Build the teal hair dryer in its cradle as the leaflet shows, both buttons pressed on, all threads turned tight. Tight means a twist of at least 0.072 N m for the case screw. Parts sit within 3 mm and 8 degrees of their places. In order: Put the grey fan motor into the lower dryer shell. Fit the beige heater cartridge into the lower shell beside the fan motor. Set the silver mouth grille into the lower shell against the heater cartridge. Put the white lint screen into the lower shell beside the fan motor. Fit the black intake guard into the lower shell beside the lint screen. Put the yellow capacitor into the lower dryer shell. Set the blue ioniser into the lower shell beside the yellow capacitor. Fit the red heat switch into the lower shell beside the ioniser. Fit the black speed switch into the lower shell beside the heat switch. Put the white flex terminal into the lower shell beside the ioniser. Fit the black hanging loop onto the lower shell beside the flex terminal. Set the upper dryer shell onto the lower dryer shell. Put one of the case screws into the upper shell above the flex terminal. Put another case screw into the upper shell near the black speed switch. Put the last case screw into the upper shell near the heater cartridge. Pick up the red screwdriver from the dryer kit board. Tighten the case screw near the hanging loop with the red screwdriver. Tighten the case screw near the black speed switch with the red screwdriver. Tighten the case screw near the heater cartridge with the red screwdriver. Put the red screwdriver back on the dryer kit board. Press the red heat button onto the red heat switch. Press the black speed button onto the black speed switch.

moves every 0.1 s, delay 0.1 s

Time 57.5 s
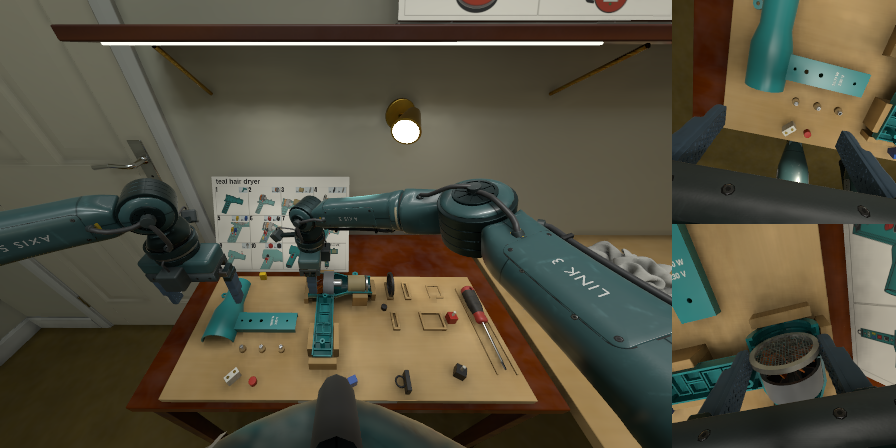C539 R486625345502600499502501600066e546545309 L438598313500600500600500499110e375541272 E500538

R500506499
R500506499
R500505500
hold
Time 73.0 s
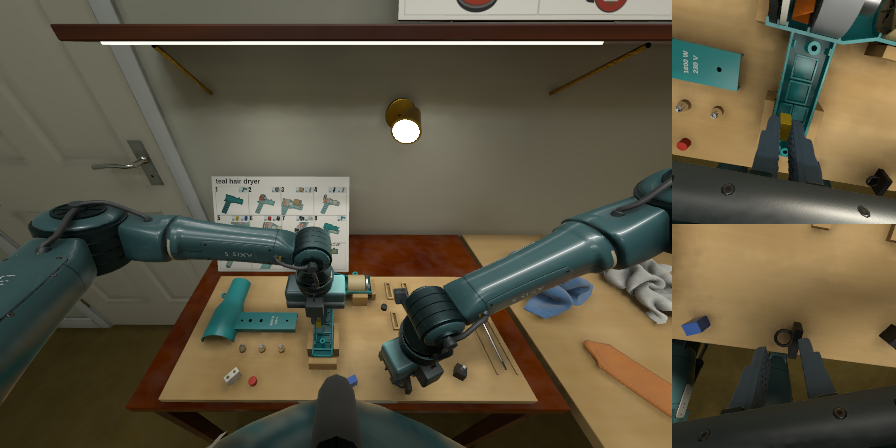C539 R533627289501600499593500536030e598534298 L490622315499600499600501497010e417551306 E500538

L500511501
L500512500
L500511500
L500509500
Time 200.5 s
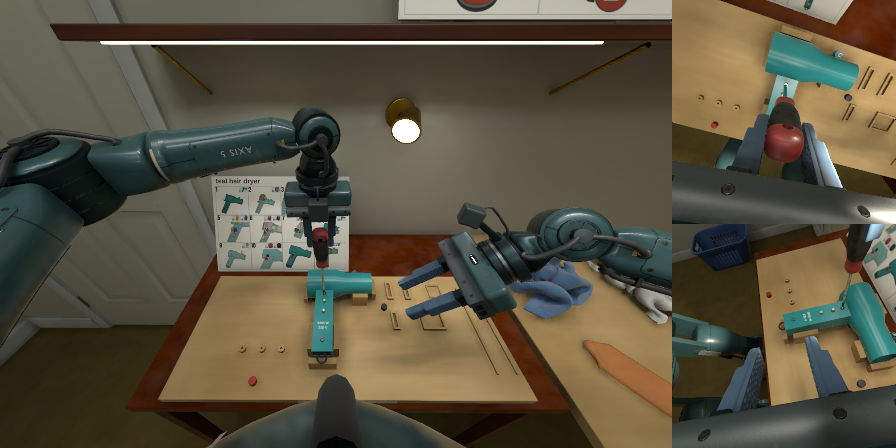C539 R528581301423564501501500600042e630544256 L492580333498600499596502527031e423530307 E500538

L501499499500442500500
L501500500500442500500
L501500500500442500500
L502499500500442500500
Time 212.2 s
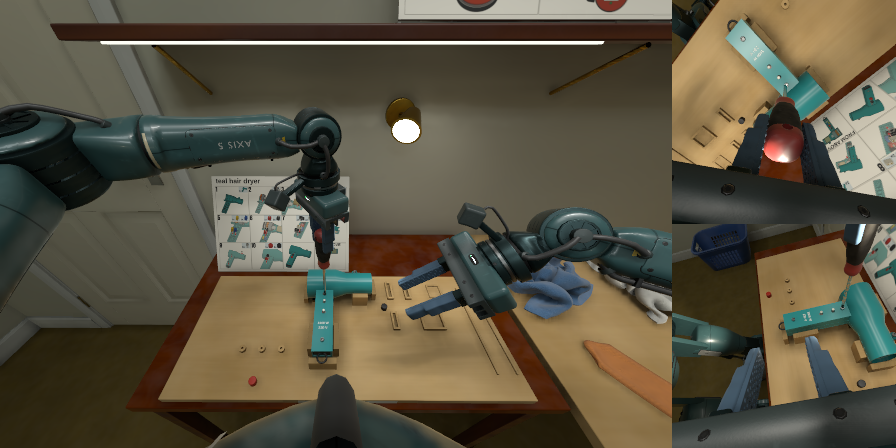C539 R528581301423564501501500600042e630544256 L493581333499600499429500570031e423523306 E500538

L501500501500442500500
L500500501500442500500e500490497
L499500501500443500500
L499499501500443501500
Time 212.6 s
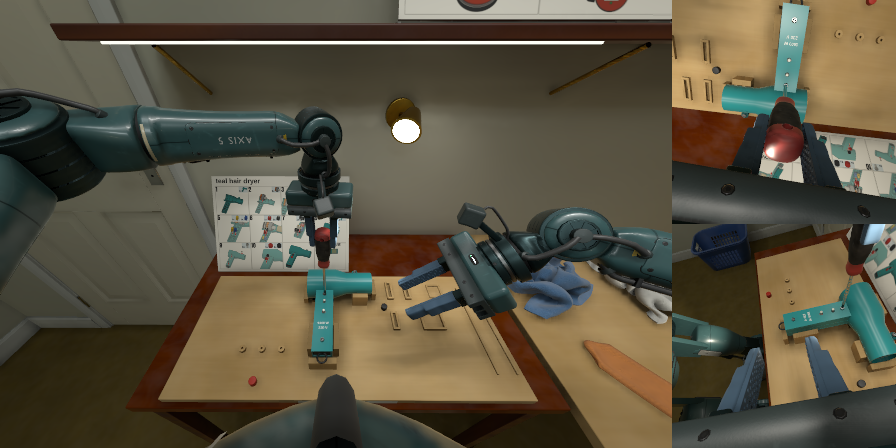C539 R528581301423564501501500600042e630544256 L493581334499600499400499490031e424520306 E500538

L499499501500442501500
L499500501500442500500
L499500501500455500500
L499500500500478500500
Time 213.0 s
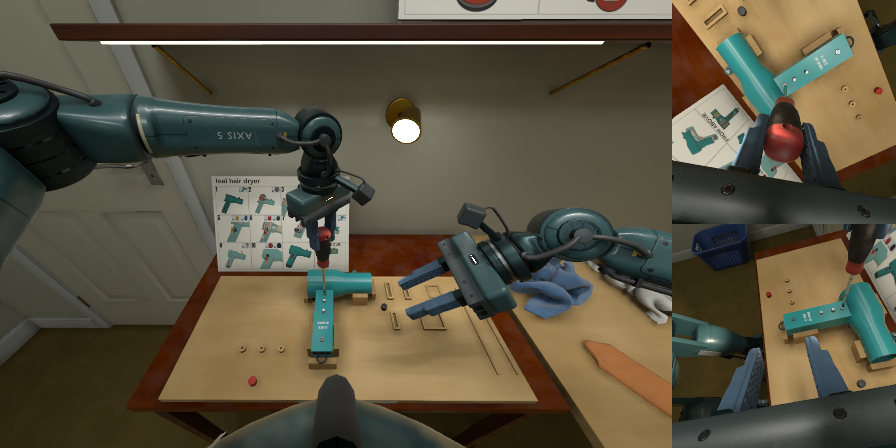C539 R528581301423564501501500600042e630544256 L493581334499600500434499425031e424517305 E500538

hold
hold
hold
L500502501
L501504501500504500500
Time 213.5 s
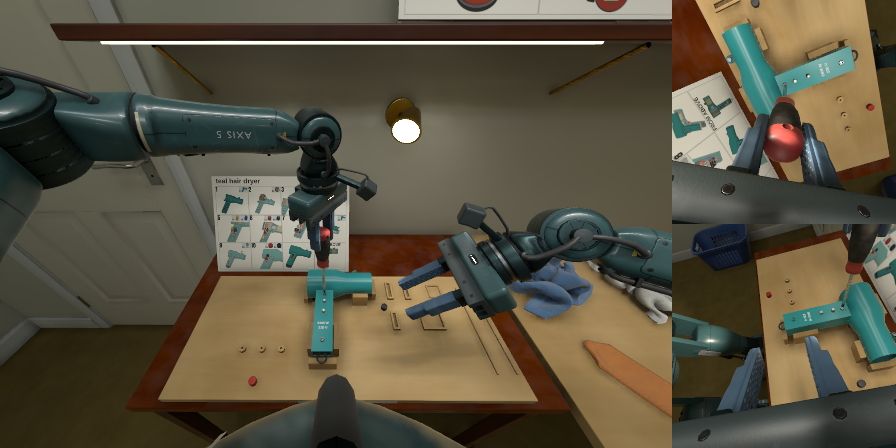C539 R528581301423564501501500600042e630544256 L493581334499600500442499419031e424516305 E500538

L501504500500524500500
L501501499500546500500
L501501499500556500500e499507502
L501501499500558500500
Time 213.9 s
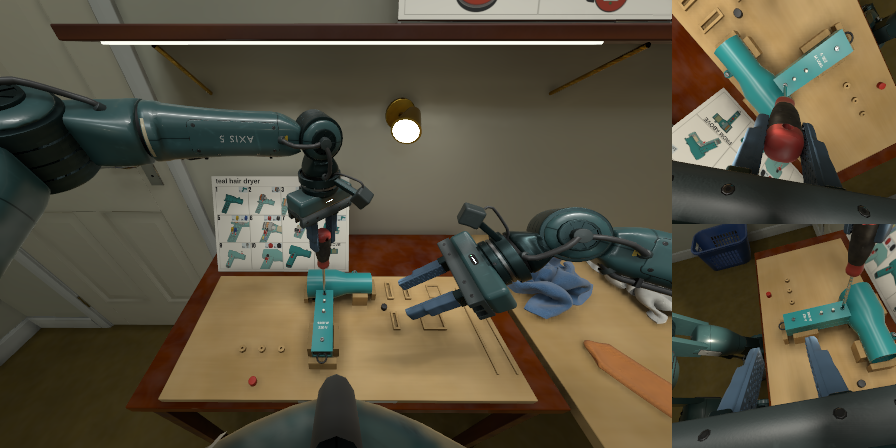C539 R528581301423564501501500600042e630544256 L493582334499600500417499444031e425518305 E500538

L500501499500558499500
L500501499500558499500
L500501499500558500500
L500501498500558500500
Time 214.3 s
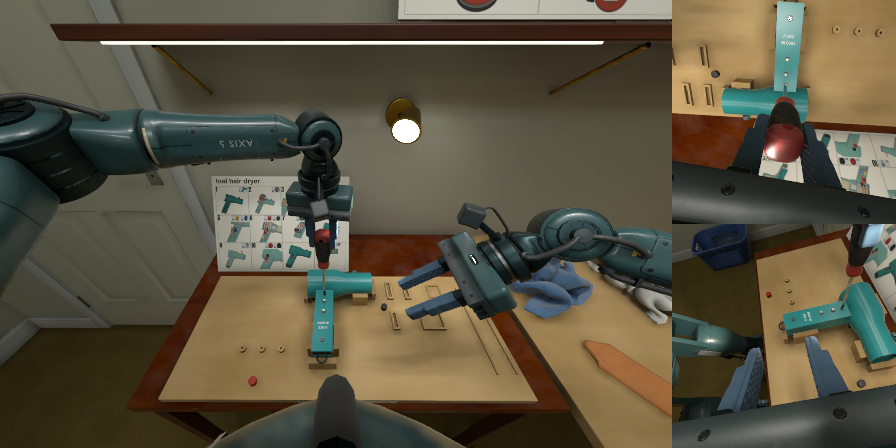C539 R528581301423564501501500600042e630544256 L493582334499600500404499528031e424522306 E500538

L499501499500558500500e498506501
L499501499499558500500
L499501499499558500500
L499501499499558500500
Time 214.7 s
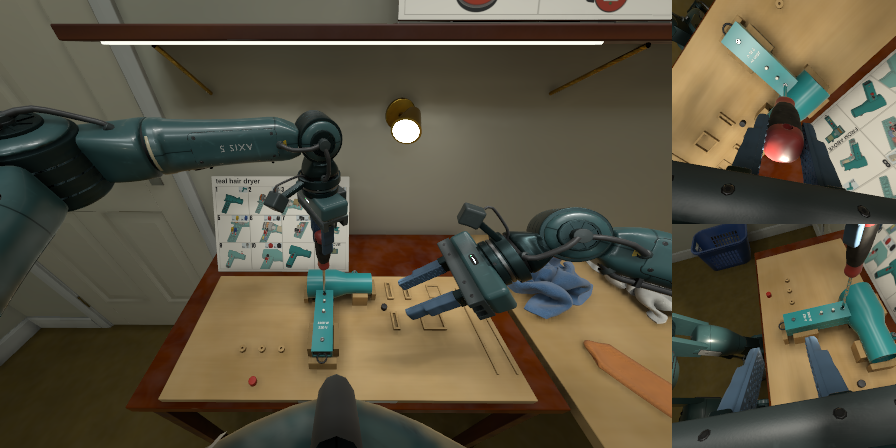C539 R528581301423564501501500600042e630544256 L493582333499600500461500592031e423525307 E500538

L498501499499558500500e498504500
L498501500499558500500
L498501500499558500500
L498501500499557500500
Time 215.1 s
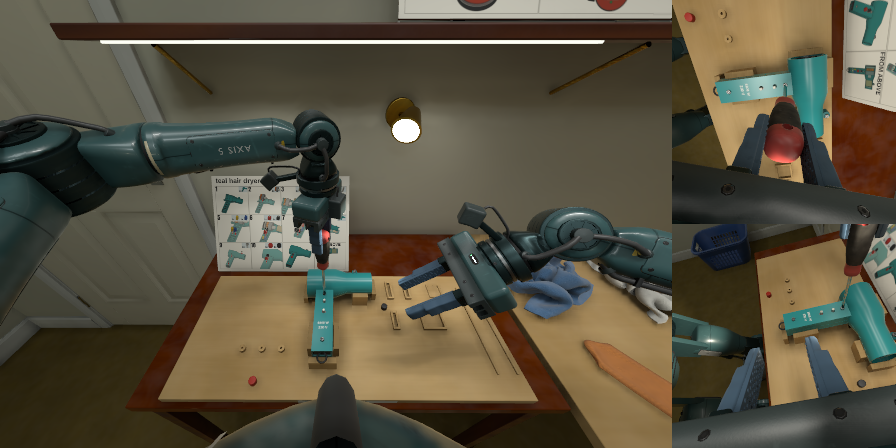C539 R528580301423564501501500600042e630544256 L493581333499600500555501583031e422528307 E500538

L499501500500558500500
L499501501500558500500
L499501501499558501500e502502501
L499501501499558501500
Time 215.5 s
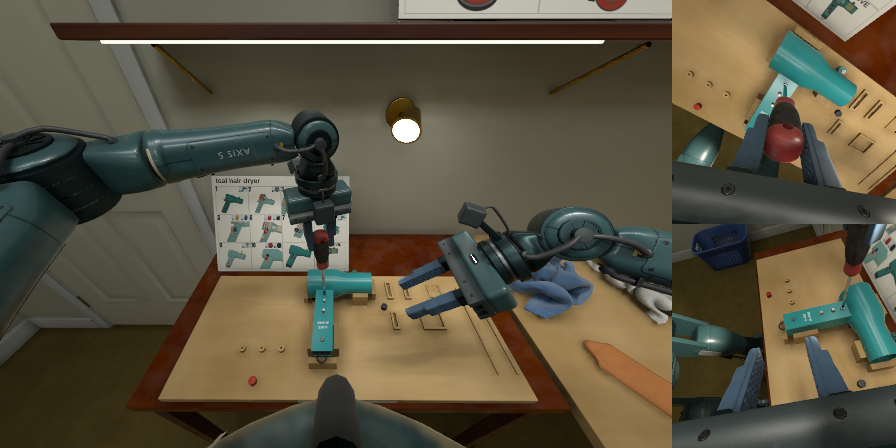C539 R528580301423564501501500600042e630544256 L492581334499600500599501511031e422530308 E500538

L500501501500558501500
L500501501500554500500
L499498501500533500500
L499496500500508501500
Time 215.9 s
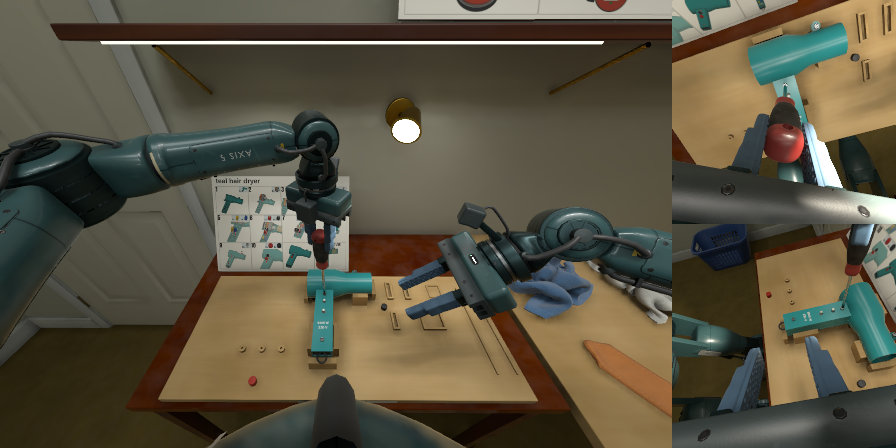C539 R528581301423564501501500600042e630544256 L492582334499600500577501436031e422532308 E500538

L500496500500478501500
L501498499500454501500
L500499499500444500500e500493499
L500499499500442500500
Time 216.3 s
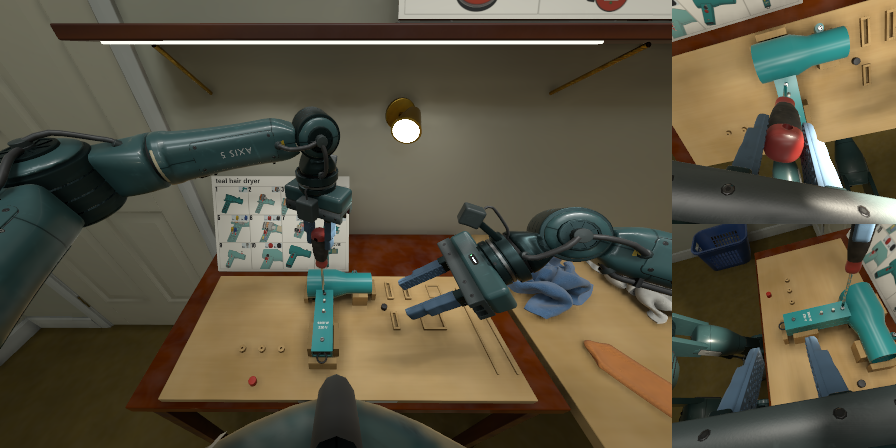C539 R528581301423564501501500600042e630544256 L492581334498600499596502473031e423530308 E500538

L500499499500442499500
L501500498500442500500
L501500499500442500500
L502500499500443500500
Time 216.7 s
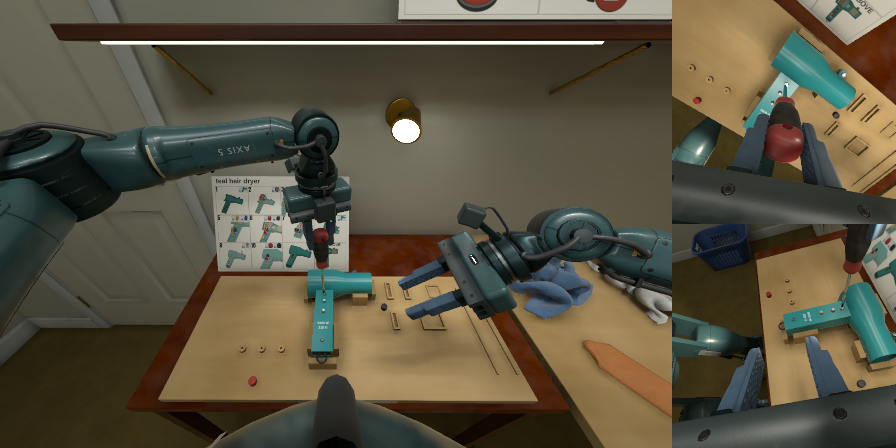C539 R528581301423564501501500600042e630544256 L492581333498600499588502548031e422529307 E500538

L501499500500442500500e501493499
L501499500500442500500
L502500500500442500500
L502500500500442500500
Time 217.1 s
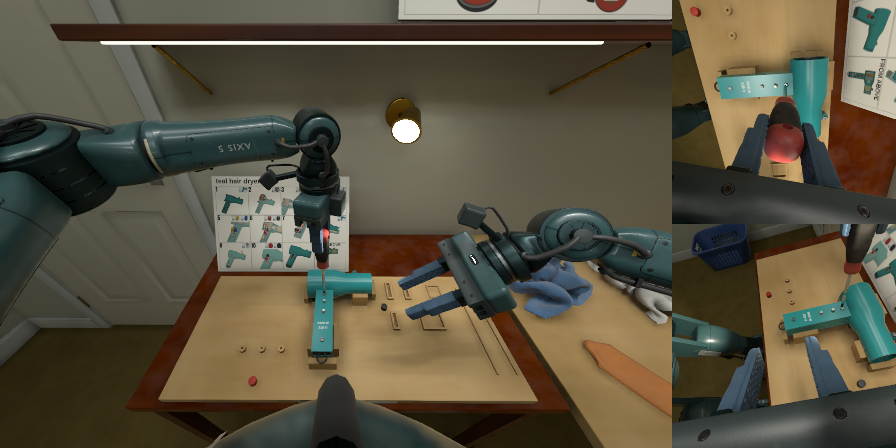C539 R528581301423564501501500600042e630544256 L493581333499600499509501600031e423526307 E500538

L501500501500442500500e502490498
L501500501500442500500
L501499501500442501500
L501499501500442501500
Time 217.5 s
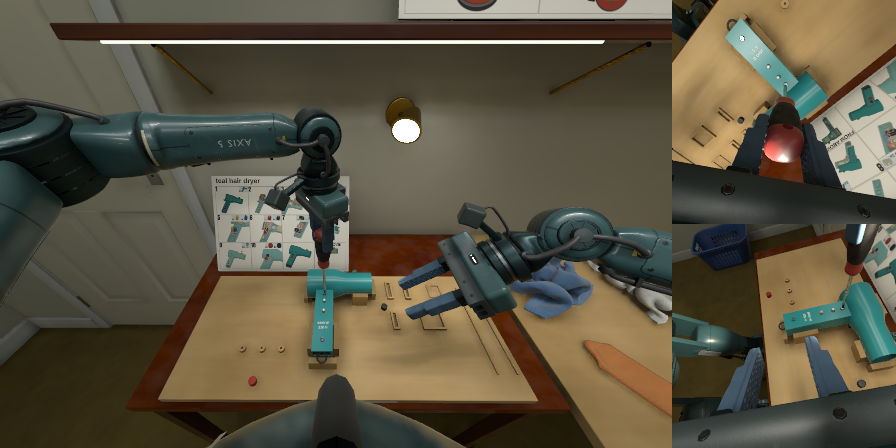C539 R528580301423564501501500600042e630544256 L493580333500600499429500570031e424522306 E500538

L500500502500443500500
L500500501500443500500
L499500501500442500500
L500499501500442501500
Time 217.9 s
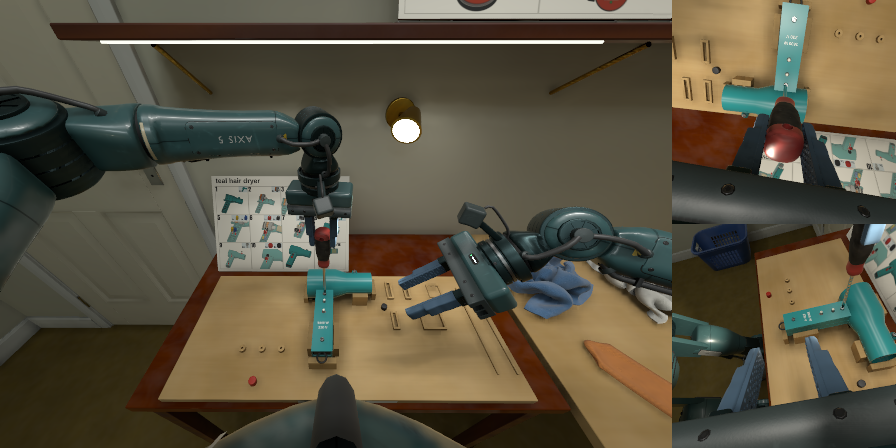C539 R528580301423564501501500600042e631544256 L494580334499600499401499490031e424519305 E500538

L499500501500442501500
L499500500500446500500e502489497
L499500500500467500500
L500500500500489500500
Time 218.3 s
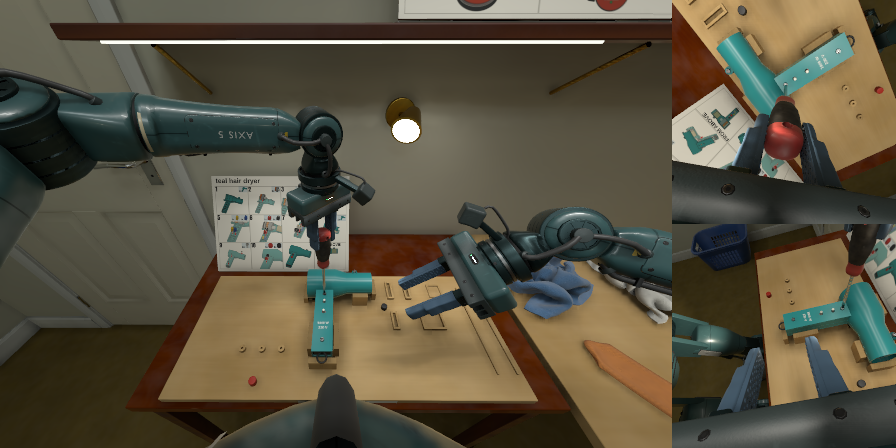C539 R528581301423564501501500600042e630544256 L493581334499600500439499421031e425515304 E500538

L500500500
hold
hold
L500501500
L500502500499503500500
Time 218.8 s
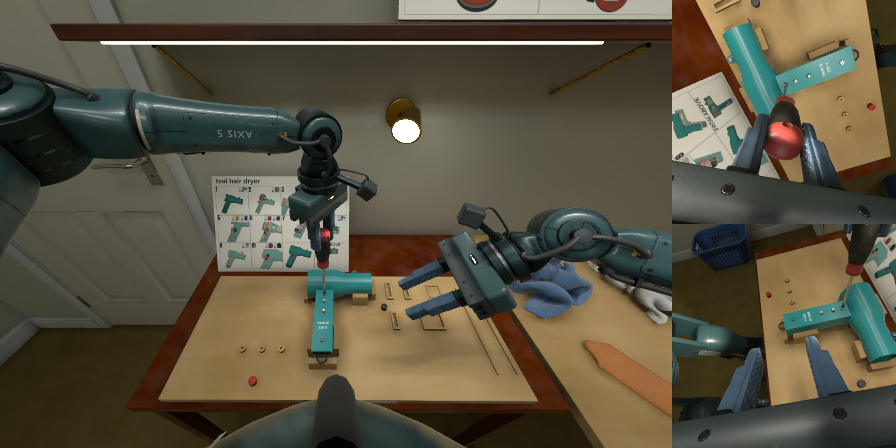C539 R528581301423564501501500600042e630544256 L493581334499600500442499419031e425515304 E500538

L501502499499523500500
L502501499500544500500
L501501498500553500500
L501501498499555499500
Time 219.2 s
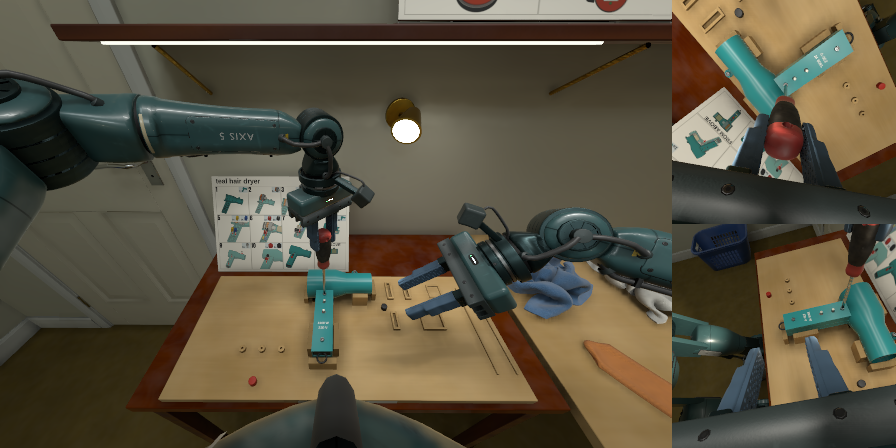C539 R528581301423564501501500600042e630544256 L494581334498600500412499452031e425518305 E500538

L500501498499555499500
L501501498499556500500e498506501
L500501498499556500500
L500501498499555500500
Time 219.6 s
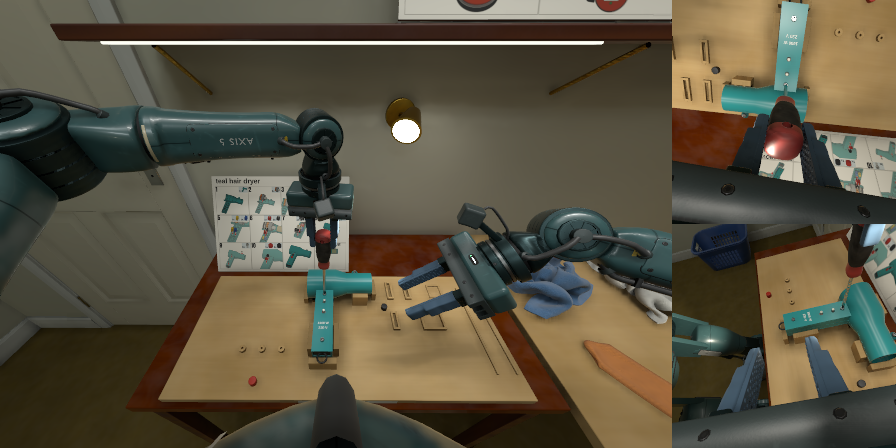C539 R528581301423564501501500600042e630544256 L494581334499600500403499523031e424521306 E500538

L499501498499555499500
L499501498499555499500
L499501498499555500500
L499501498499556500500e499505501
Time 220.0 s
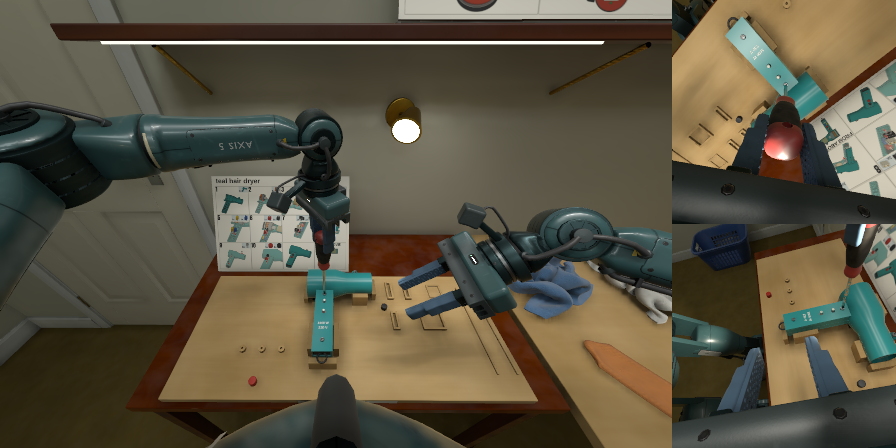C539 R528581301423564501501500600042e631544256 L493581333499600500452500588031e423524307 E500538

L498501499499556500500
L498501499499555500500
L498501500499555500500
L498501500499552500500
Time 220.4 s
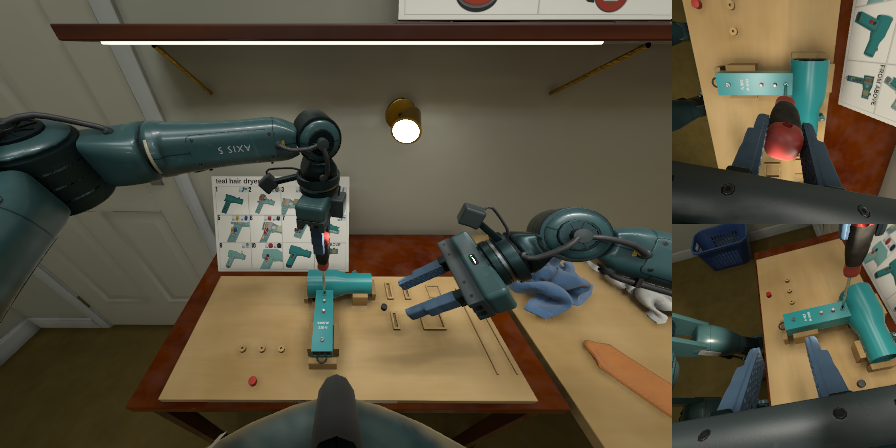C539 R528581301423564501501500600042e630544256 L493581333499600500543500590031e422527307 E500538

L499501500499532500500
hold
hold
L500501499499500500500
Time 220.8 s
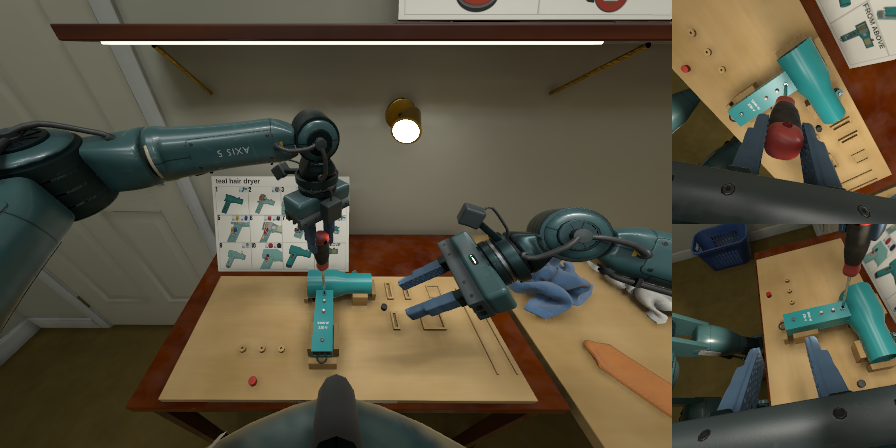C539 R528581301423564501501500600042e630544256 L492581333499600500574501567031e422528307 E500538

hold
L500501500499503500500
L499501500499521500500
L499501500499541500500e500501500
L499500501499550500500
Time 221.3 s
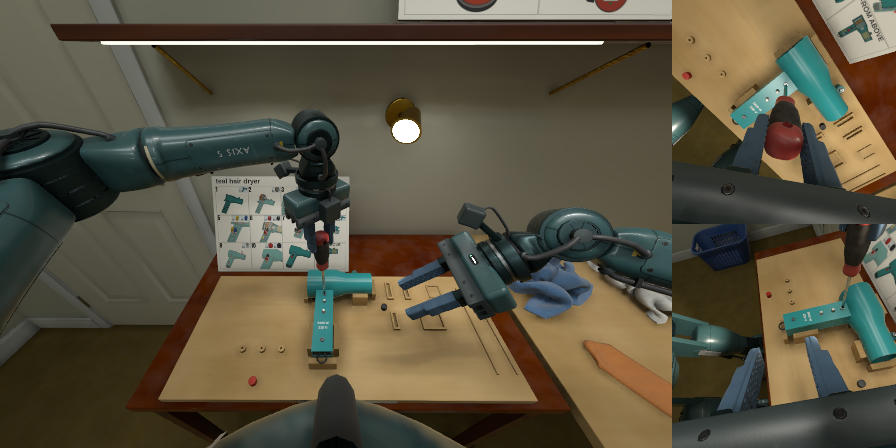C539 R528581301423564501501500600042e630544256 L492581333499600500583501556031e422529307 E500538

L499500501499548501500
L500500500499530501500
hold
hold
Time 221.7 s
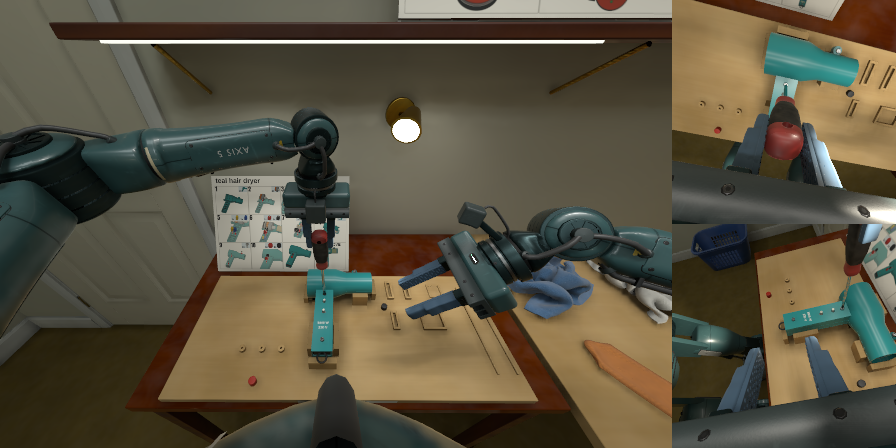C539 R528580301423564501501500600042e630544256 L492581333499600500600501495031e422530307 E500538

L499500500499500500500
hold
hold
L500500500499520501500
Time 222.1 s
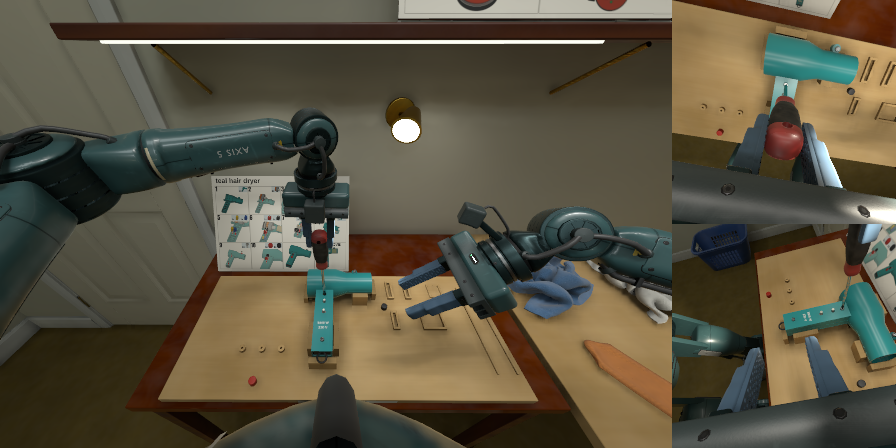C539 R528580301423564501501500600042e630544256 L492581334499600500600501495031e422530307 E500538

L500501500499541501500
L500500501499548500500
L499500501499545500500
L500498500499528500500
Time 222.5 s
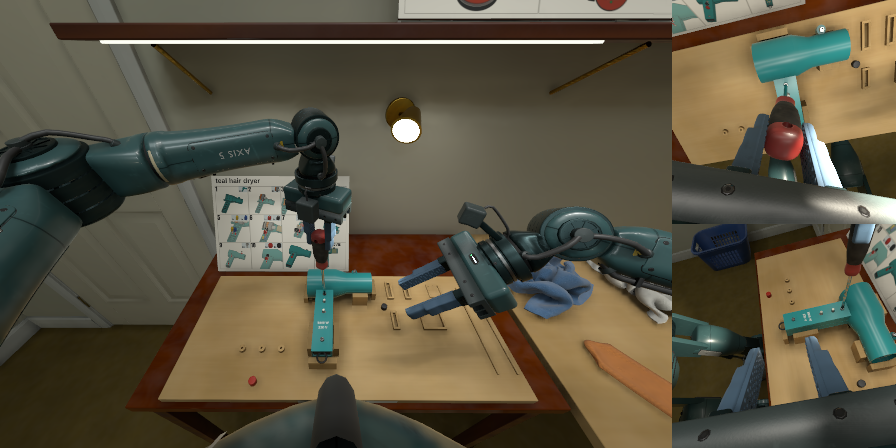C539 R528580301423564501501500600042e630544256 L492581334499600500581501441031e422532308 E500538

L500495499500506501500
L500495499500478501500e501491499
L500498499500456500500
L500500499500446500500
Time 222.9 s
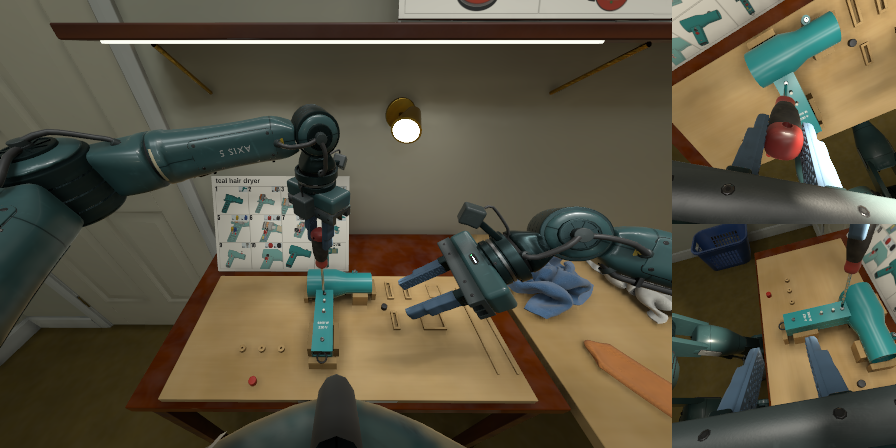C539 R528580301423564501501500600042e630544256 L492580334498600500585501448031e422529307 E500538

L500500498500444500500
L501499498500444500500
L501499499500445500500
L501500499500445500500
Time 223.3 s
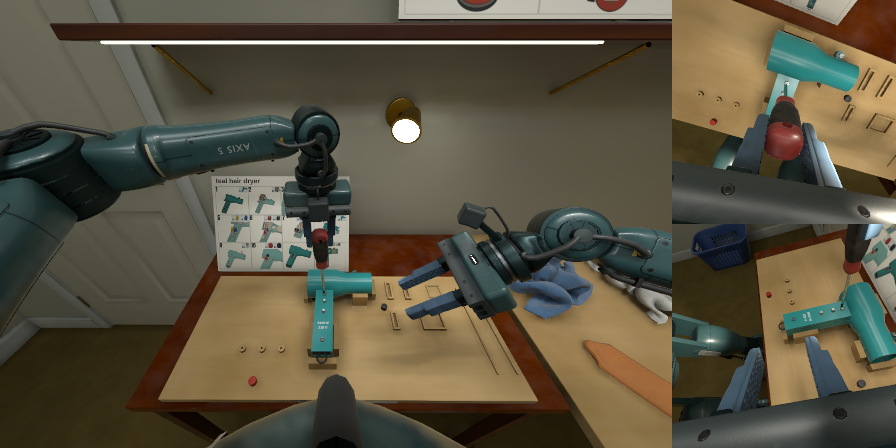C539 R528581301423564501501500600042e630544256 L492580333498600499598502519031e422528307 E500538

L501500499500448500500
L501500499500468500500
L500500500500489500500
L500500500
